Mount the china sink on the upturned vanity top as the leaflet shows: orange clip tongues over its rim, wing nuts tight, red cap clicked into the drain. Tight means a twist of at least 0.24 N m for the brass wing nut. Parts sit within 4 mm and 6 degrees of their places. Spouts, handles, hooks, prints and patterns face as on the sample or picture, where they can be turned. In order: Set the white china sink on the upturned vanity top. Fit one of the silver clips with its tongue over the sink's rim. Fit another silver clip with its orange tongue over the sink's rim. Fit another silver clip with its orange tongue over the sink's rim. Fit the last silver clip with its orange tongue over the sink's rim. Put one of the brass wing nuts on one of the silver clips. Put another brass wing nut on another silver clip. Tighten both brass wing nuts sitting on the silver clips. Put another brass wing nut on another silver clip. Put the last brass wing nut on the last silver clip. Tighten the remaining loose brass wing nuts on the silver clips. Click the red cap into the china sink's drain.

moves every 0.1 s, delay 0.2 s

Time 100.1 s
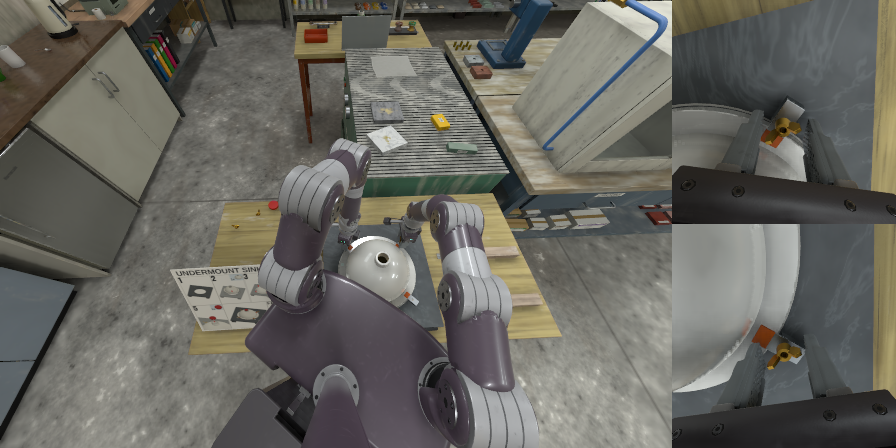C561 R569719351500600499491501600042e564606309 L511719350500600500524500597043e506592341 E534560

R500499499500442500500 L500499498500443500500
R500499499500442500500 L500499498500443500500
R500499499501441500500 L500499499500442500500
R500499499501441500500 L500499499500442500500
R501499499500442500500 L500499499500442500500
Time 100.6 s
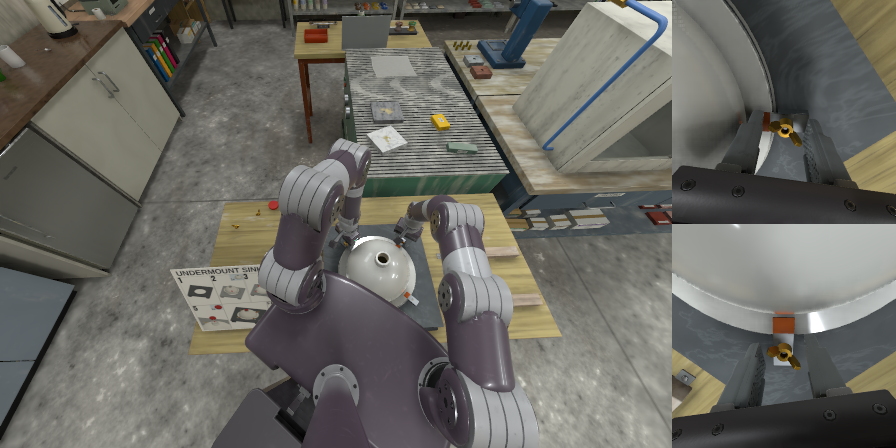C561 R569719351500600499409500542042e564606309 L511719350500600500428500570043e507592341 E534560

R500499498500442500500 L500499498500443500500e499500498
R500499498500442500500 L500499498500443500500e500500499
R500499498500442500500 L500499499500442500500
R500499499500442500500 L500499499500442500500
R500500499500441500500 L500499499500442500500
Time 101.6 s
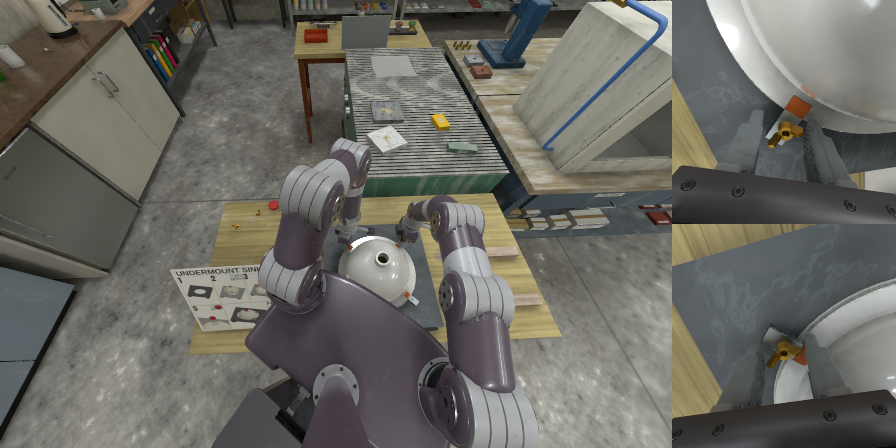C561 R569719351499600499509499400042e564606309 L511719350500600500475500403043e507592341 E534560

R500499499501442500500 L500499499501443500500
R500499499501445500500 L500499498501446500500
R500499499500465500500 L500499498500465500500
R500499499500486500500 L500499499500487500500
hold
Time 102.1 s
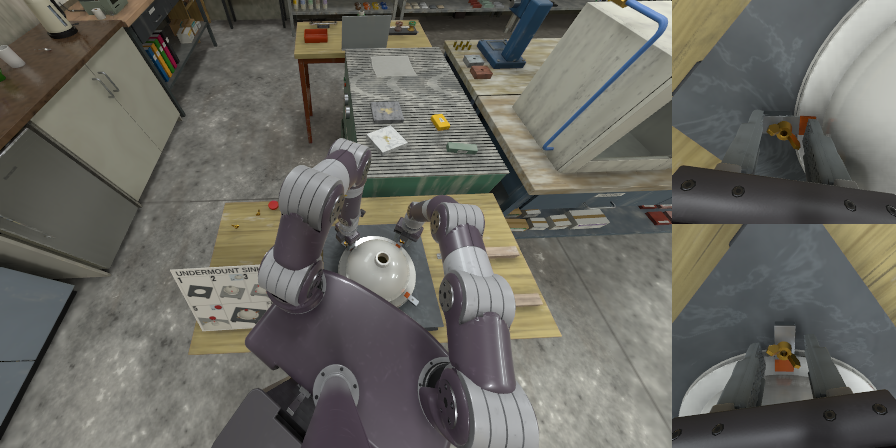C561 R569719351500600499586500448042e564606309 L511719350500600500564500423043e506592341 E534560

R500499499500500500460 L500499499500501500460
R500498499500501500460 L500499498500501500460
R500499498501501500469 L500499498500500500460
R500498500501500500500
hold
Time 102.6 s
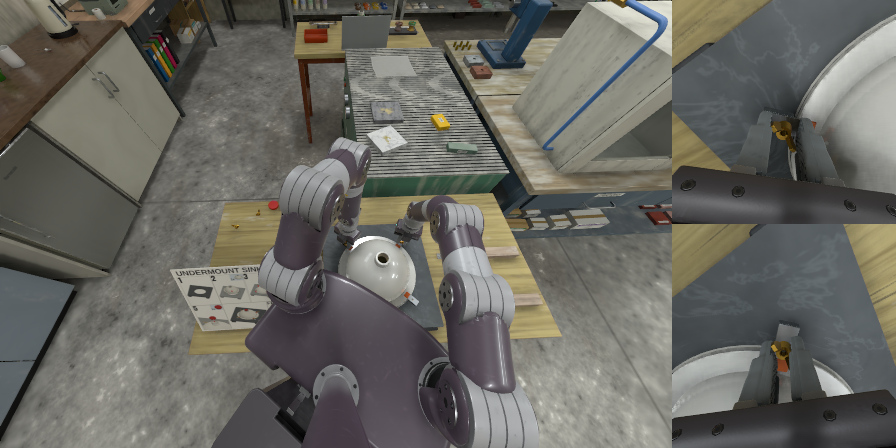C561 R569719351500600499595500468013e564606309 L511719350500600500578500438013e506592342 E534560

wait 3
L500499498
L500499497
hold
hold
R500498500500523500500 L500499497500524500500
R500498500500547500500 L500499497500547500500
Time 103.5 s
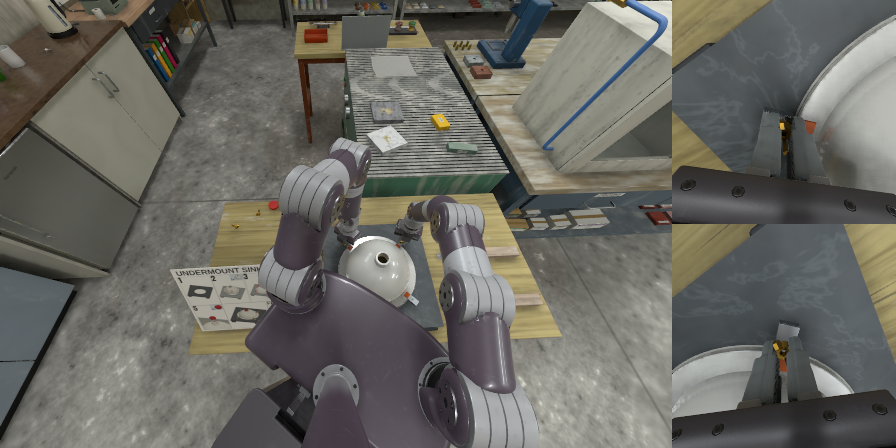C561 R569719350500600499595500468013e564606309 L511719350500600500578500438013e506592341 E534560

R501498500500558500500 L500499497500558500500
R501498500500559500500 L500499498500559500500
R501498499500559499500 L500499498500559500500
R501499499500559499500 L500499498500559500500
R501499499500559500500 L500499499500559500500
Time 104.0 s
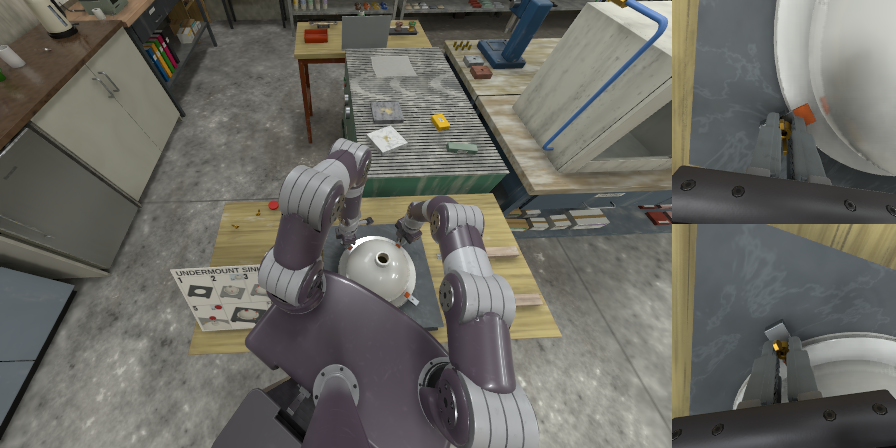C561 R569719351499600499549499413013e565606309 L511719350500600500517500401013e507592341 E534560

R501499498500559500500 L500499499500558500500
R501499498500559500500 L500499499500558500500
R501499498500559500500 L500499500500558500500
R501499497499559500500 L500499500501558500500
R501499497499559500500 L501499500501558500500
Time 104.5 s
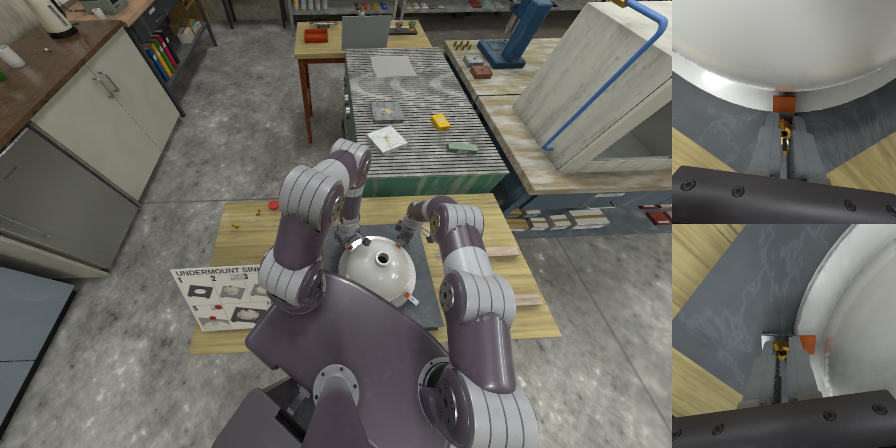C561 R569719351499600500440499420013e564606308 L511719349500600500416500445013e507592341 E534560

R501499497499559500500 L501499500501558500500
R500499497499559500500 L502499500500558500500
R500499496500559500500 L502499500500558500500
R500499496500558501500 L502499500501558500500
R499499497500558501500 L503499500501558500500
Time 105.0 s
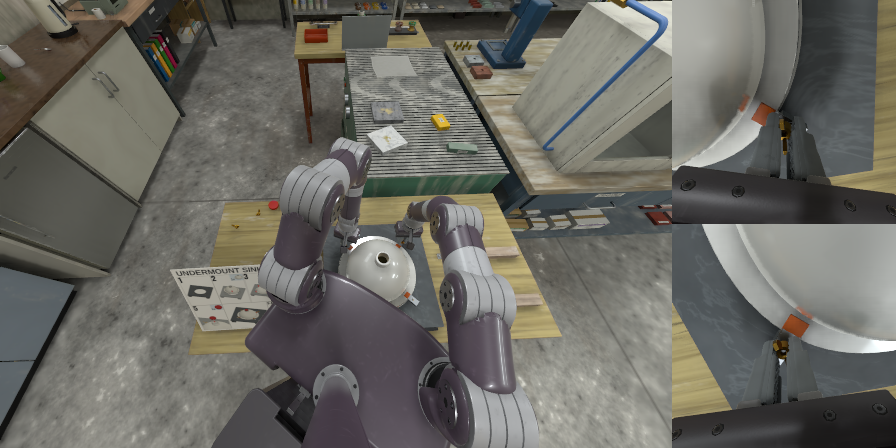C561 R570719351500600500401500512013e565606308 L510719349500600500411500545013e507592341 E534560

R499499497500558501500 L503499500501558500500
R499499497500558501500 L503499500501559499500e502500501
R498499497500559501500 L503499499500559499500e502500503
R498499497500559501500 L503498499500558499500e501500501
R498499498500558501500 L503498499500558499500
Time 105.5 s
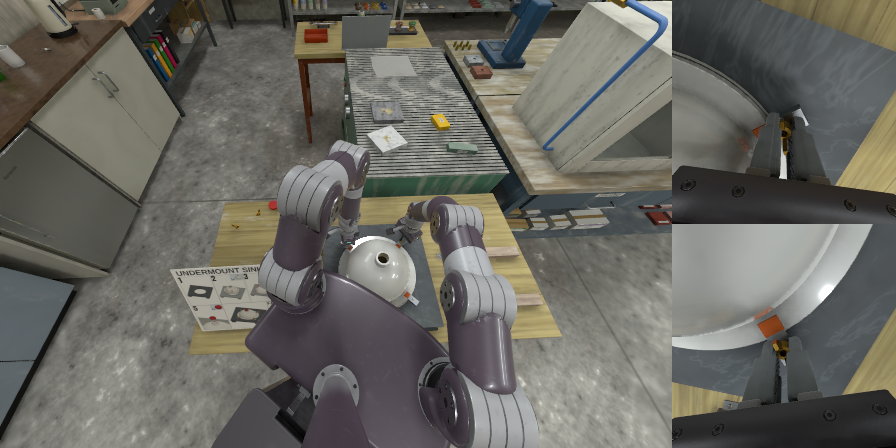C561 R570719351500600499460501592013e565606308 L510719349499600500494500600013e506592340 E534560

R498499498500558501500 L503498498500558499500
R498499498500559501500 L503498498500558499500e504499506
R498499499501559501500 L503498498500558499500e503499504
R498499499501558501500 L503498498500559499500e502499503
R498499499501558500500 L502498498500558499500e500500500
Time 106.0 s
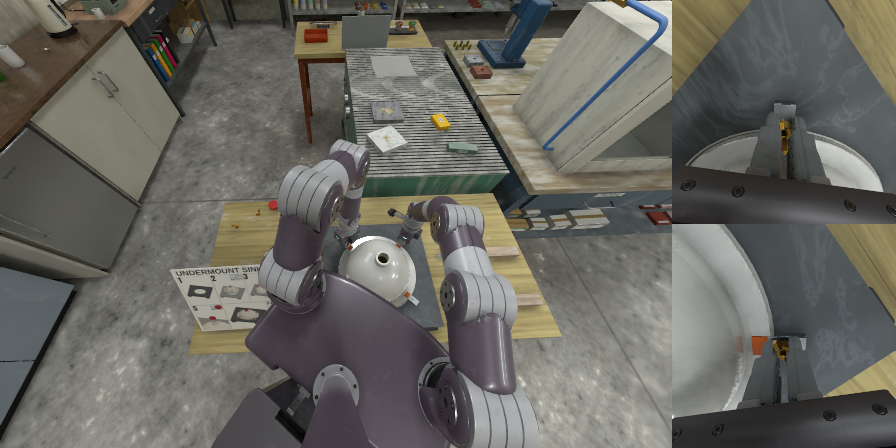C561 R570719351500600499560501580013e565606308 L510719350499600500583500555013e506592340 E534560

R499499500501555500530 L502498497500554499530
R499499500501535500500 L502498497500535500500
R500499499500514501500 L502498497500514500500
R500499498
R500499498500496500500 L500499499500496499500
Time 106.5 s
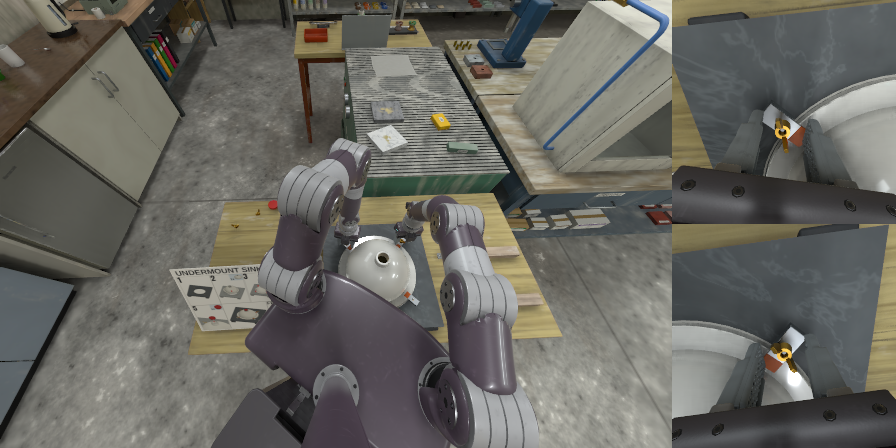C561 R569718351500600499600500510043e564606308 L511719350500600501597501475043e506591340 E534560

R500499499501476500500 L499499499500476500500
R500499499501455500500 L499499499500455500500
R500499498500444500500 L500500498500444500500
R500499498500442500500 L500499498500442500500
R500499498500442500500 L500499498500442500500
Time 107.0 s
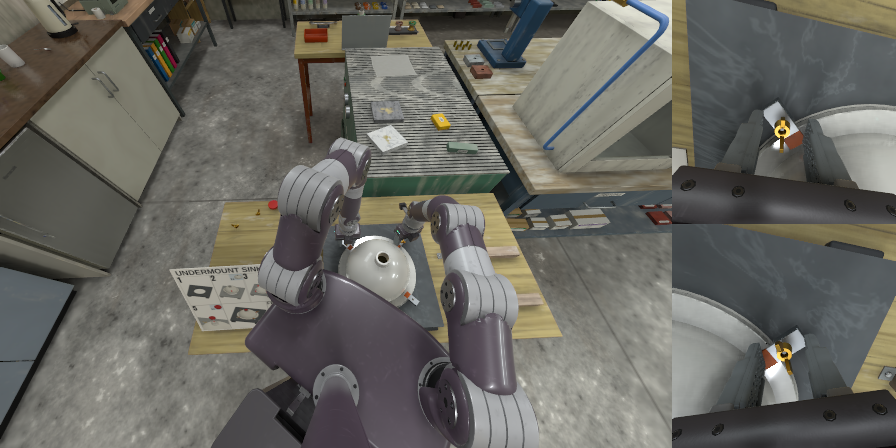C561 R569718351500600499587501549043e565606308 L511718350500600501599500517043e506591340 E534560

R500499499500441500500 L500499499500442500500
R500499499500441500500 L500499498500442499500
R500499498500442500500 L500499498500442499500
R501499499500442500500 L500499498500443500500
R500499499500442500500 L500499499500443500500
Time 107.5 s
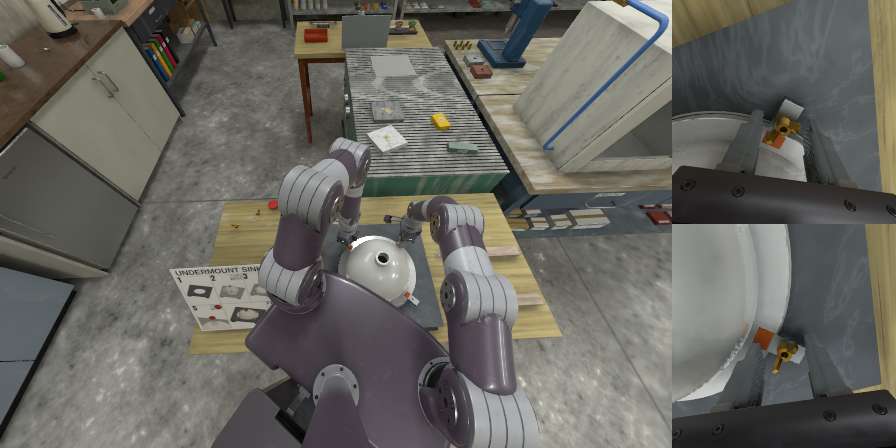C561 R569718351500600499501501600043e564606308 L511718350500600500534499594043e506591341 E534560

R500499499500442500500 L500499499500442500500
R500499498500442500500 L500499499500442500500
R500499498500441500500 L501499499500442500500
R500499499500441501500 L501499499500443500500
R501499499500442501500 L500499498500443499500
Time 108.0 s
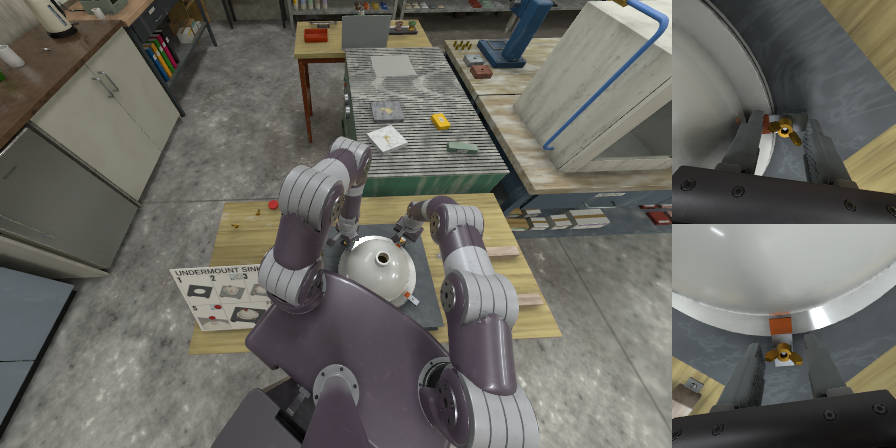C561 R569718351500600499414501551043e564606308 L511718350500600501436500577043e507591341 E534560

R501499499500442500500e501500502 L500499498500442499500
R500499498501442500500 L500499499500442499500
R500499498501442500500 L500499499500443500500
R500500498500442500500 L500500498500443500500
R500499499500441499500 L500499499500442500500
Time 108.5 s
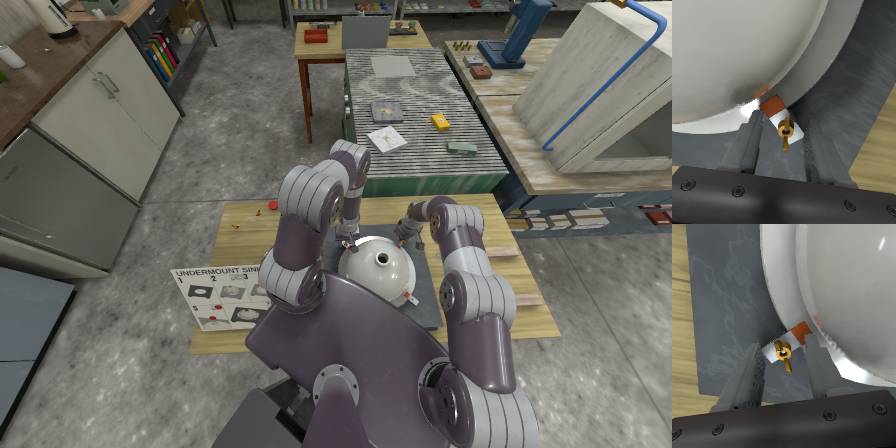C560 R569719351499600499413499451043e565606309 L511719350501600501402501483043e506592340 E534560

R500499499500441500500 L500499499500442499500
R500499498500442500500 L500499498500442499500
R500499498500442500500 L500499499500443500500
R500499499501442500500 L500499499500443500500
R501499499501442500500 L500499499500442500500e498501496
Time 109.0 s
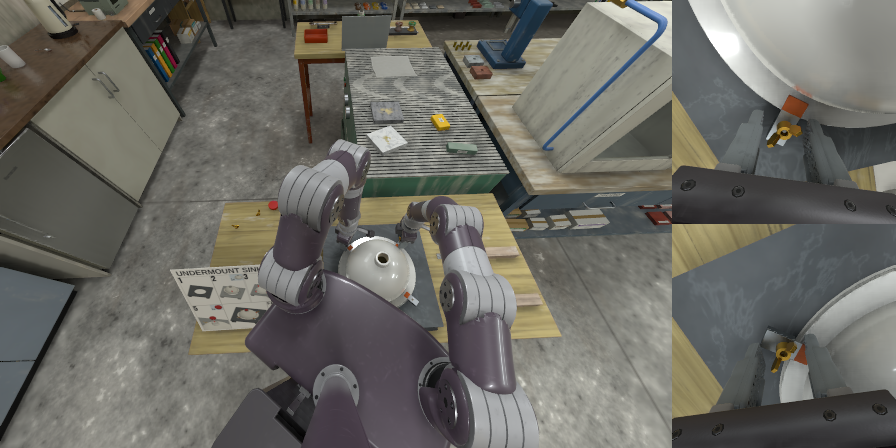C561 R569719351500600499498499400043e564607308 L511719350501600500466501406043e506592340 E534560

R501499499500442500500 L501499499500442500500
R500499498500442500500 L500499498500442500500
R500498499500445500500 L500499498500446500500
R500499499500464500500 L500499499500466500500
L500499498500487500500
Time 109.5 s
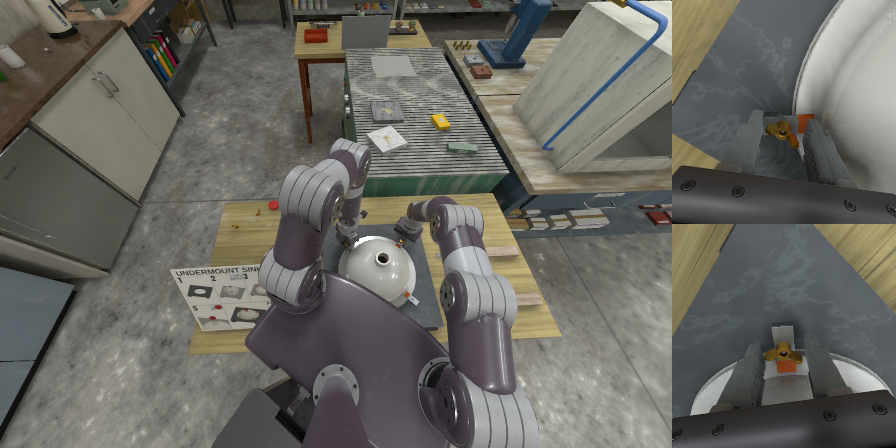C561 R569719351500600499585500448043e564606308 L511719350501600500564500423043e506592341 E534560

hold
R500499499501500500460 L500499498501501500460
R500499498501500500460 L500499499500501500460
R500498498500500500465 L500499499500501500460
L499500496500500500486
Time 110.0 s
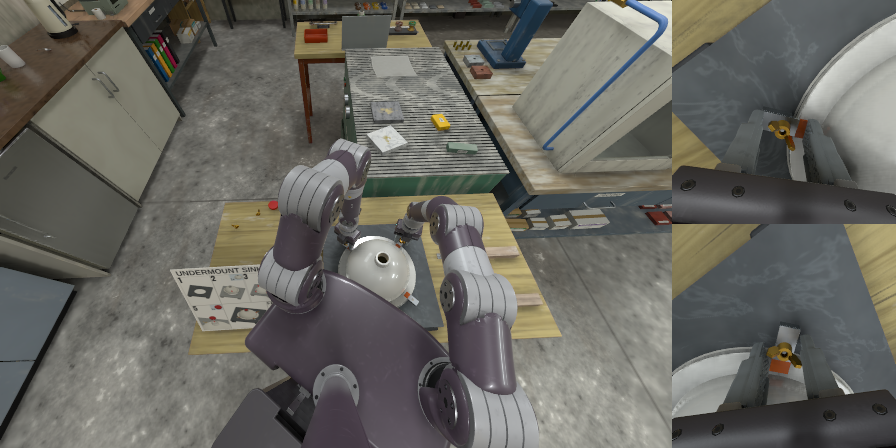C561 R569719351500600499595500468035e564607308 L511719350501600501578500438043e506592340 E534560

L499500496500500500500
hold
hold
hold
hold
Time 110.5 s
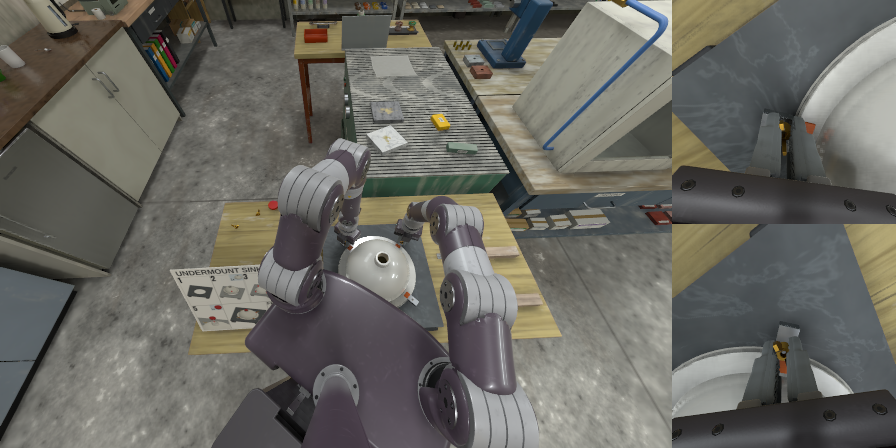C561 R569719351500600499595500468013e564606308 L511719350501600501578500438013e506592340 E534560

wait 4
R499498498500524500500 L499500496500524501500
R499498498500547500500 L499500496500547501500
R499498498500558500500 L499500496500558501500
R499498498500558500500 L499500497500559501500
R500498498500558500500 L498500498500560501500
R500498498500558500500 L498500498500560501500
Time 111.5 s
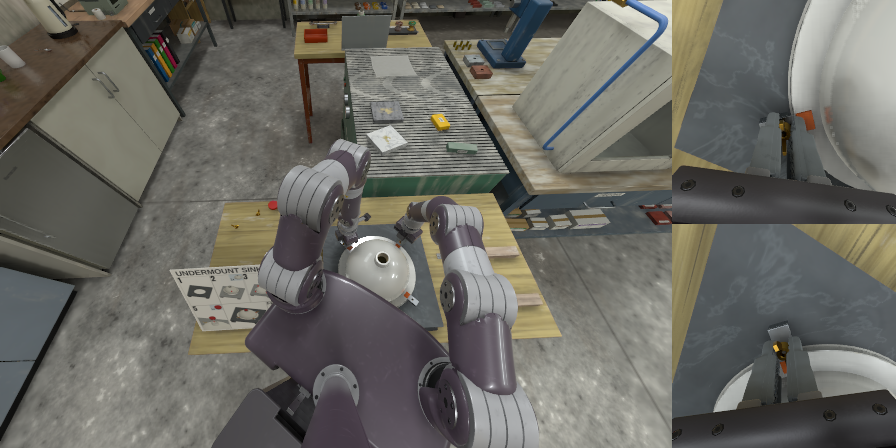C561 R569719351500600499557499418013e564606308 L511719350501600501528501404013e506592340 E534560

R500498498500559500500 L498499499500559501500
R500498498500559500500 L498499500501559501500
R500498498499559500500 L499499501501559501500
R500498498499558500500 L499499501501559500500
R500498498500558500500 L500499502501560500500
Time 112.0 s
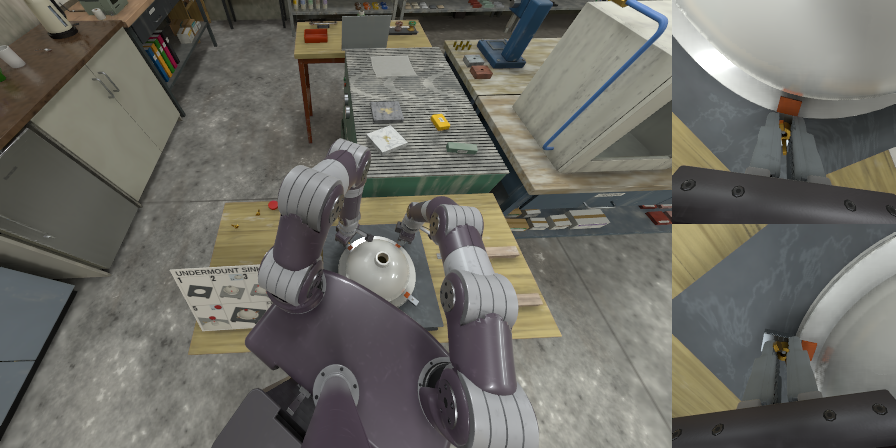C561 R569719351500600500468500405013e564606308 L511719349501600500438500421013e506592340 E534560

R499498497500558500500 L500499502502560500500
R499498497500559501500 L501499503502559500500
R499498497500559501500 L502499503502559500500
R499498497500558501500 L503499503501559499500
R499498497500558501500 L504499503501560499500
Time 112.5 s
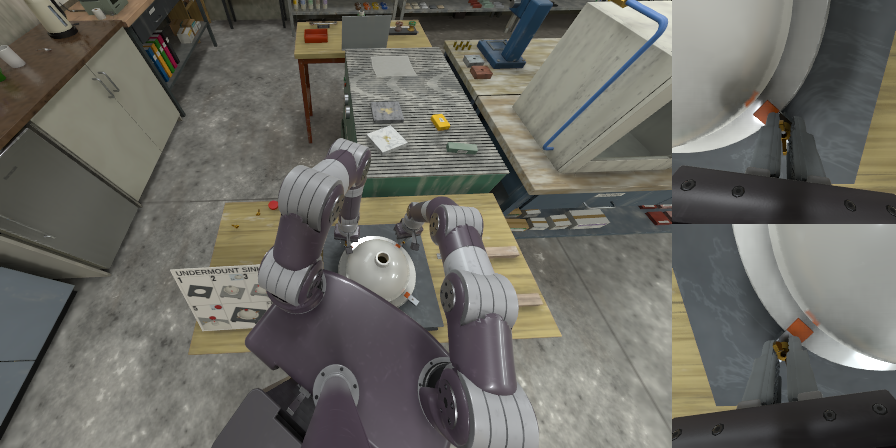C561 R569719351500600500400500491013e564607308 L510719349500600499403500524013e506592341 E534560

R499498497500558501500 L504499502501560499500
R499498497500558501500 L505499502501560499500
R498498498500559501500 L505499501501560499500
R498498498500559501500 L506499501501560499500
R498498498500559501500 L506499500501560499500
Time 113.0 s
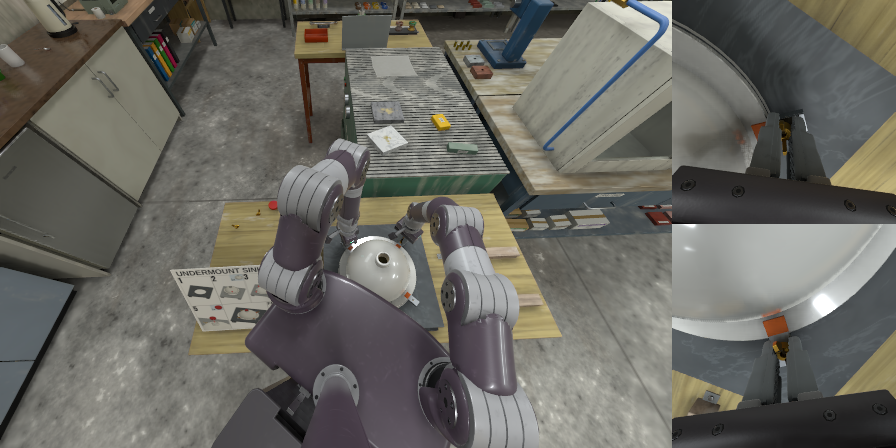C561 R570719351500600499442501581013e565607307 L510719349500600499472501596013e506592340 E534560

R498498498500558501500 L506499499501559498500
R498498498500558501500 L506499498501559498500
R498498498500558501500 L506499497501560498500
R498498498501559500500 L506499497500560498500
R498498498501559500500 L505499496500560498500
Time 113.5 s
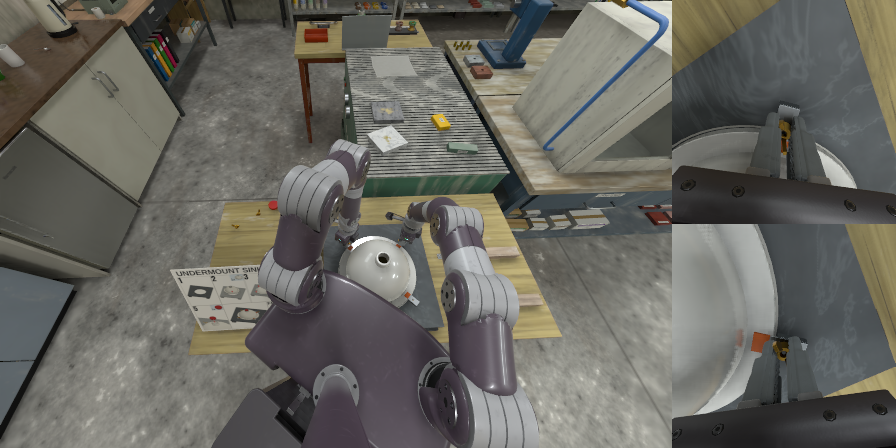C561 R570719350500600499542501591013e565607307 L510719350499600500569501572013e507592340 E534560

R499498498501558501500 L505499496500560498500
R499498498501554501530 L504499495500555499530
R499498498500536500500 L503499495500536499500
hold
hold
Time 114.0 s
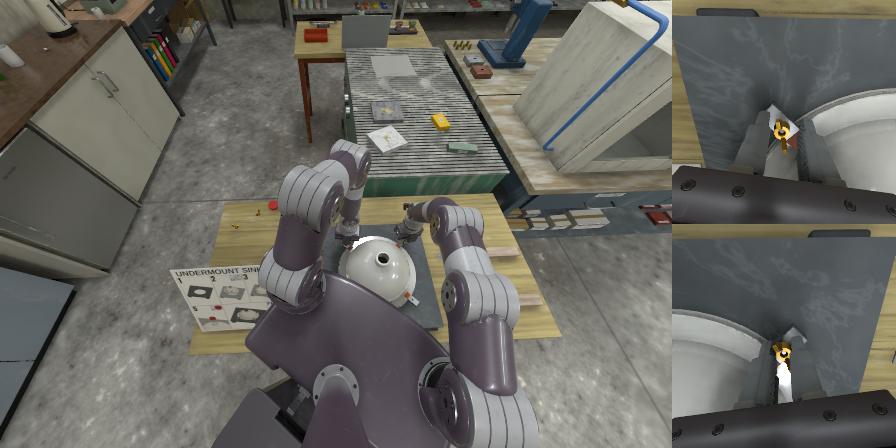C561 R570719350500600499598500522018e565607307 L511719350500600501599500488030e507592339 E534560

R499499500501496500500 L499499500500497500500
R500499500501477500500 L500499500500477500500
R500499499500455500500 L501499499500456499500
R501499498500444500500 L500499498500444499500
R500499498500442501500 L500499498499442500500
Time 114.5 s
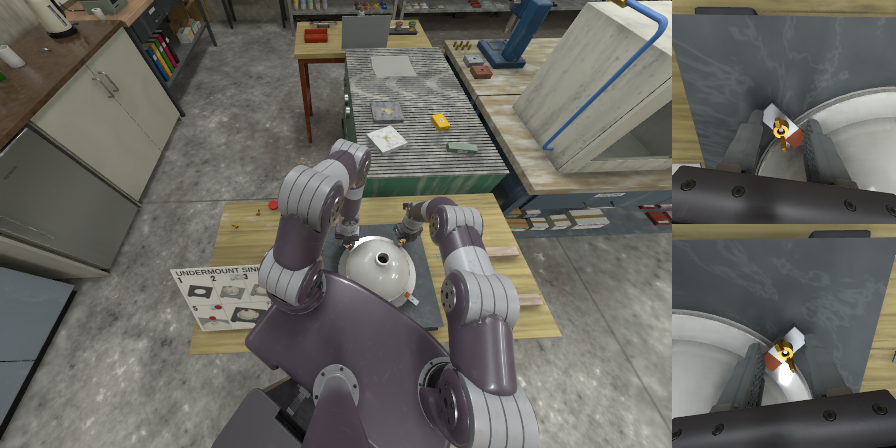C561 R569719351500600499595500530043e564607308 L511719350500600501600500497043e506592340 E534560

R500499498500442501500 L500499499499442500500
R500499499500442500500 L500499499500442500500
R501499499500441500500 L500499499500442500500
R500499499500441500500 L500499498500442500500
R500499498500442500500 L500499498500443500500
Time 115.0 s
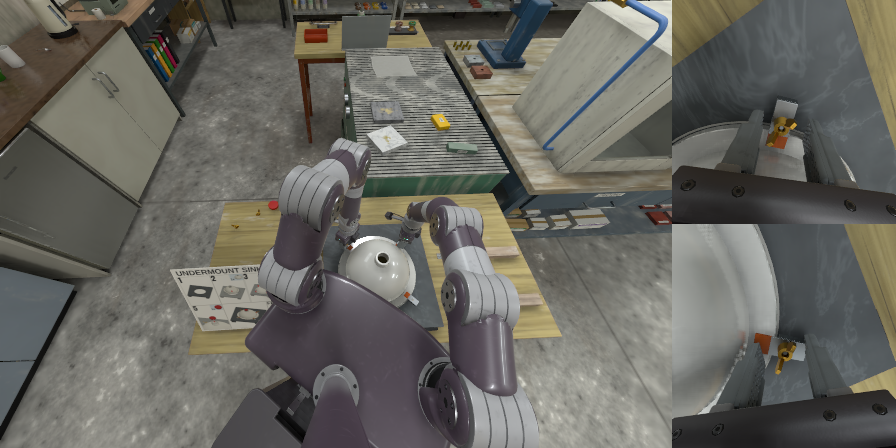C561 R569719351500600499522501597043e564607307 L511719350501600501553499585043e506592341 E534560

R500499498500442500500 L500499498500443500500
R500499499501441500500 L499499498500442500500
R500499499500442500500 L500499499500442500500
R500499499500442500500 L500499499500442500500
R500499499500442500500 L500500499500443500500
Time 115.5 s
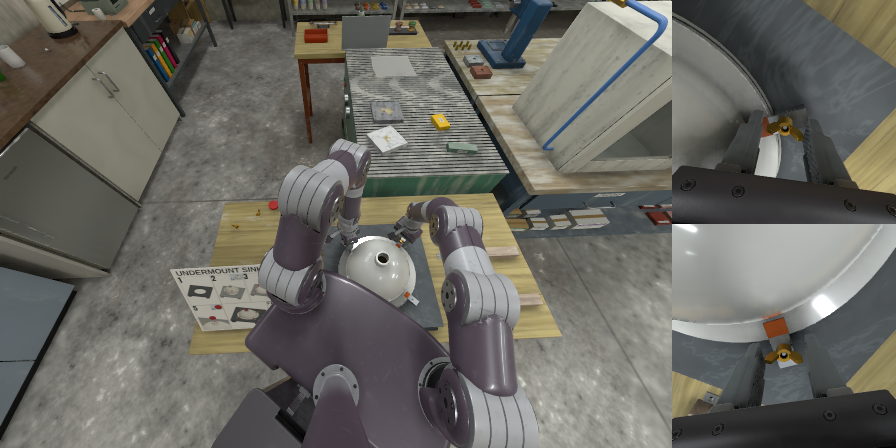C561 R569719351500600500426500568043e564607308 L511719350500600501453500588043e506592340 E534560

R501499499500441500500 L500499499500443499500
R501499498500441500500e501499503 L500499499500442499500e496501494
R500499498500442500500 L500498498500442499500
R500499498500442500500 L500499498500442500500
R500499499500442500500 L500500499500442500500
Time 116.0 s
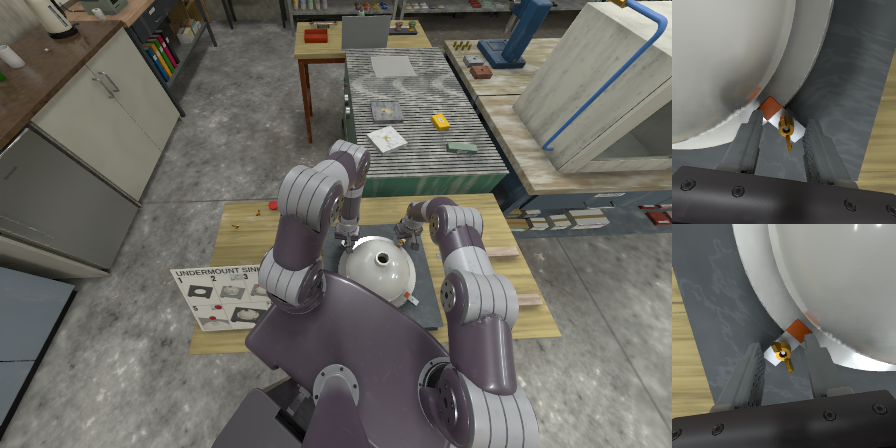C561 R569720351500600499405499470043e564607308 L511720350501600501400501504043e506593340 E534560

R500499499500442500500 L500499499500443500500
R500499499500442500500 L500499499500443499500
R500499498500442500500 L500499498500443499500
R500499498501442500500 L500499498500442499500
R500499499501441500500 L500499498500442500500
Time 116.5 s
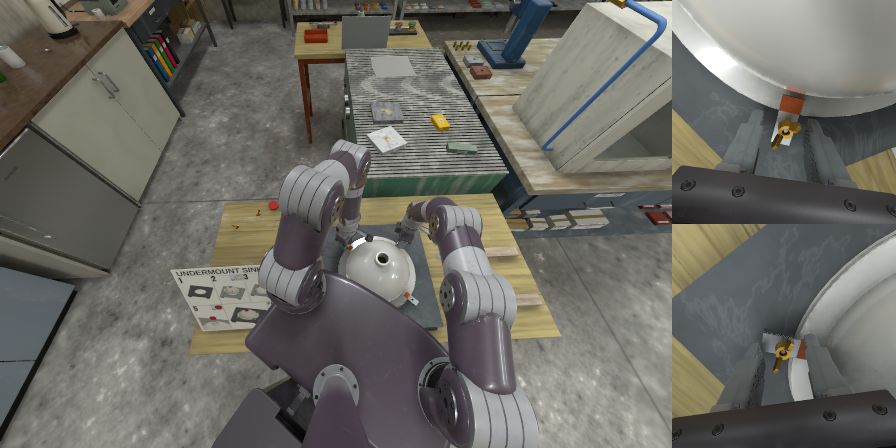C561 R569720351500600499478499403043e564607308 L511720350501600501447501415043e506593341 E534560

R501499499500441500500 L500499499500443500500
R501499499500442500500 L500499498500443500500
R500499498500442500500 L500499498500442500500
R500499498500446500500 L500499498500446500500
R500499498500465500500 L500499498500466500500
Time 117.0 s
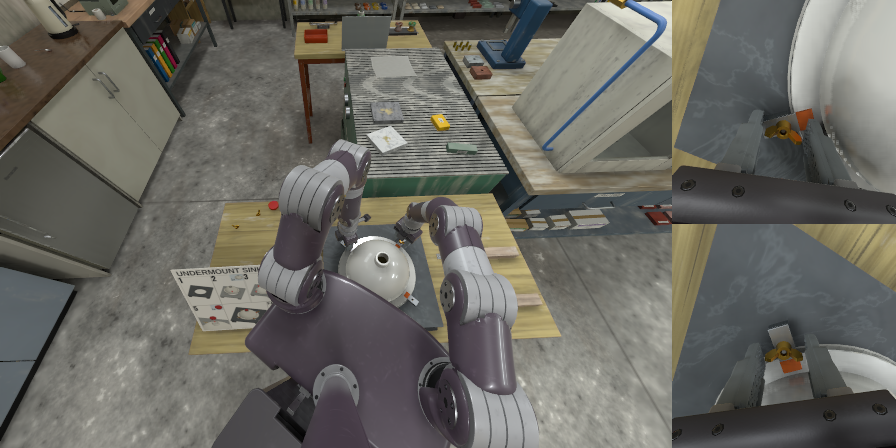C561 R569720351500600499573500432043e564607308 L511720350500600500546500411043e506593341 E534560

R500499499500486500500 L500499499500487500500
hold
R500499499500500500460 L500499499501500500460
R500499499501500500460 L500499498501500500460
R500499500501500501473 L501499498500501499471
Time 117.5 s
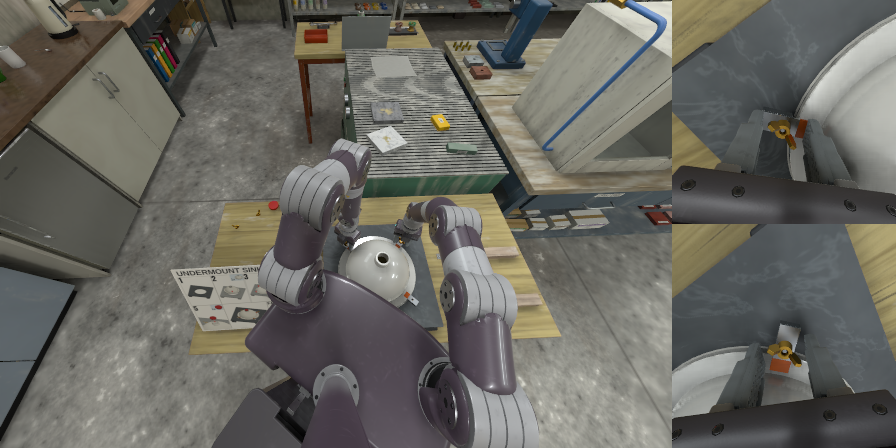C561 R569720351500600499595500468040e564607308 L511720350500600500578500438041e507593341 E534560

R500498500
hold
hold
R500498500501522500500 L500499496500520500500
R500498500501544500500 L500499496500540501500
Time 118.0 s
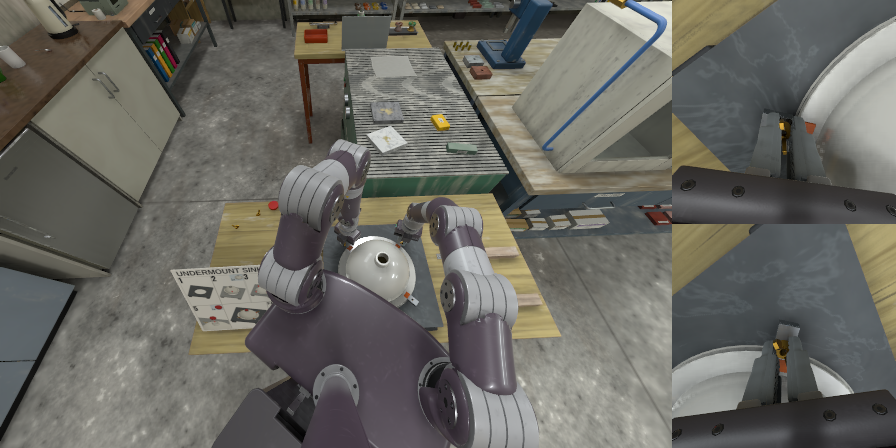C561 R569720350499600499595500468013e564607308 L511720350501600501578500438013e506593341 E534560

R500498500500554499500 L499499497500549501500
R500498500500554499500 L499499497500550501500
R501498500500554500500 L499499498500550501500
R501498499500554500500 L499499498500550501500
R501498499500554499500 L499499499501550501500
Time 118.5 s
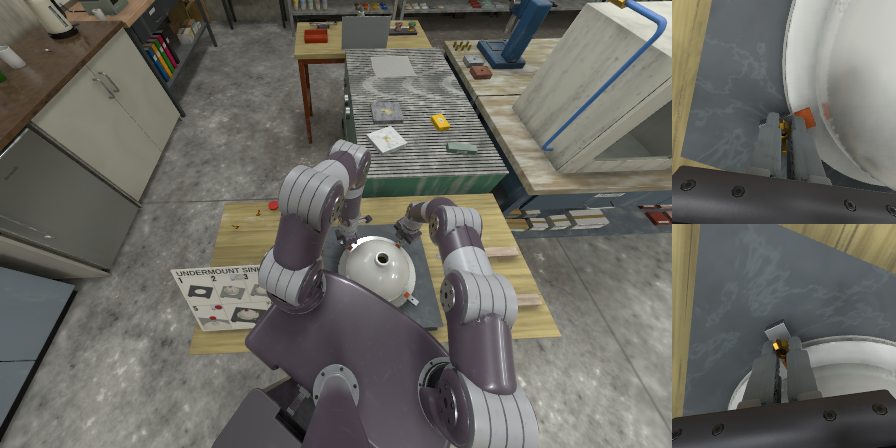C561 R569720351499600499545499411013e564607308 L511720350501600500519500402013e506593341 E534560

R501498498500554499500 L499499499501551500500
R501498498500554500500 L499499500501551500500
R501498497499554500500 L499499501501550501500
R501498497499554500500 L499499501501550501500
R501498497499555500500 L500499502501550500500
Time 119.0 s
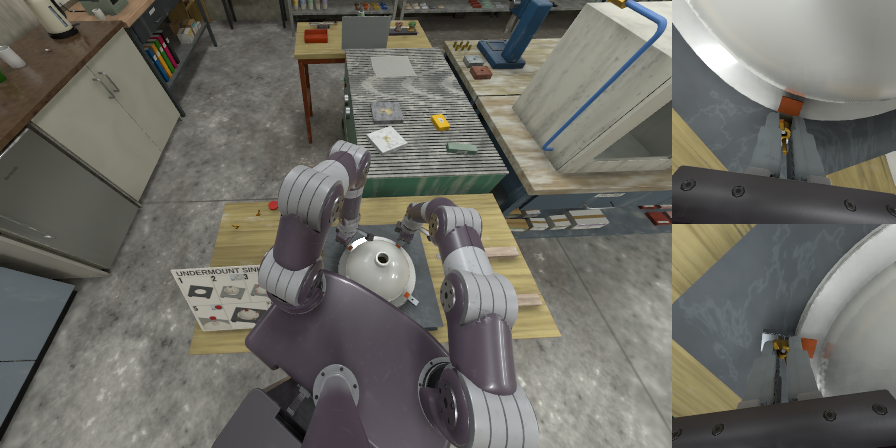C561 R569720351499600500452500412013e564608308 L511720349501600500436500423013e506593340 E534560

R501498496499555500500 L500499502502550500500
R500498496499554501500 L501499502502550500500
R500498496499554501500 L501499502501551500500
R499498496499554501500 L502499502501551499500
R499498495499554501500 L503499503501550499500
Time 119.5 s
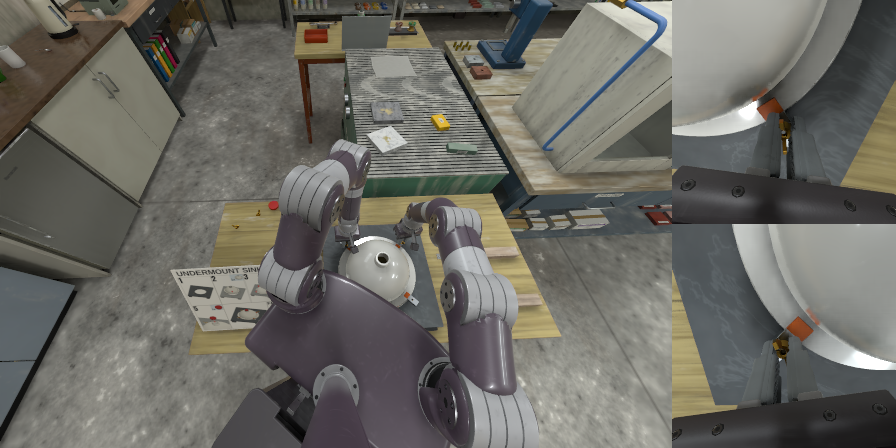C561 R569720351500600500401500490013e564608308 L510720349500600499400500501013e506593340 E534560

R499498496499554501500 L503499502501550499500
R498498496500554501500 L504499502501551499500
R498498496500554501500 L505499502501551499500
R497499496500554501500 L505499501501551499500
R497499497500553501500 L505499501501549499500
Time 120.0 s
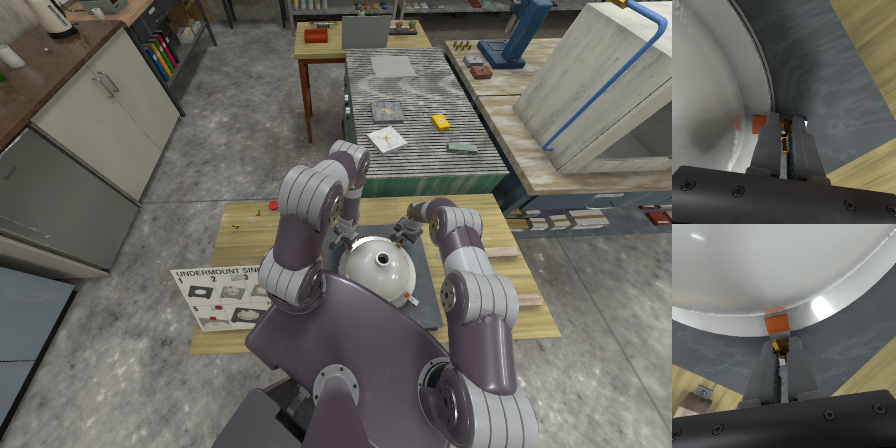C561 R570720351501600500435501576013e565608307 L510720349500600499438500578013e506593340 E534560

R497498497500544501500 L506499500502542498500
R497498497500533502500 L506498500502533498500
R497498498500523502500 L506498499501523498500
R497498498500516501500 L506498499501516498500
R497498498501508501500 L506498499501509498500
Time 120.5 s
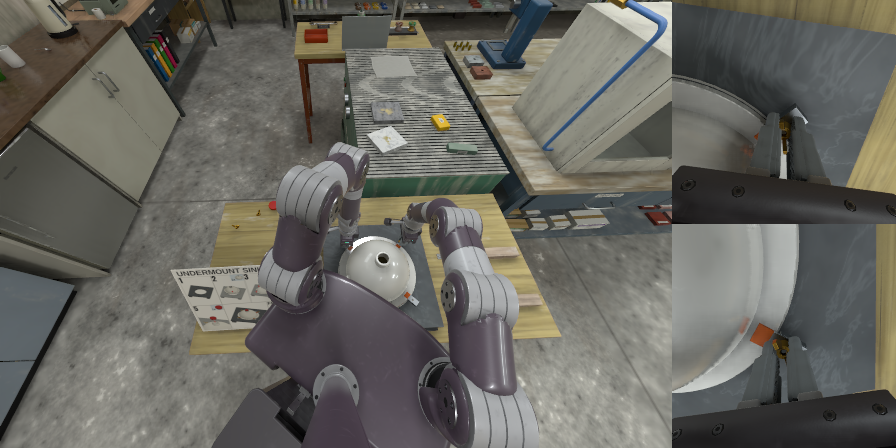C561 R571720351501600499506501600013e565608307 L510720349499600500505500600013e506593339 E534560

hold
hold
R497498498500512501500 L506498498500516498500
R497498498500524501500 L506498498500532498500
R497499498501530501500 L506498498500539498500
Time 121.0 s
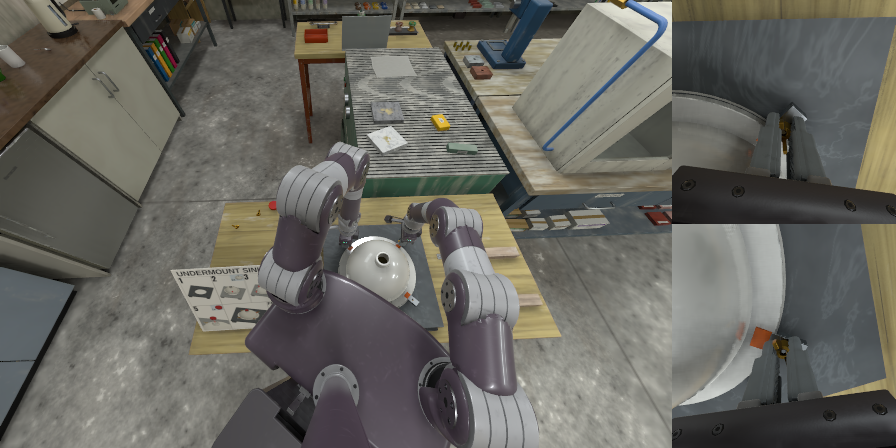C561 R571720350501600499518501598013e565608307 L510720349499600500517500599013e506593339 E534560

R497499499501530501500 L506498498500540498500
R497499499501530501500 L506498497500540498500
R497499499501530501500 L506498497500540498500
R497499499501530501500 L505498496500539498500
R497499499501530501500 L505498496500539498500
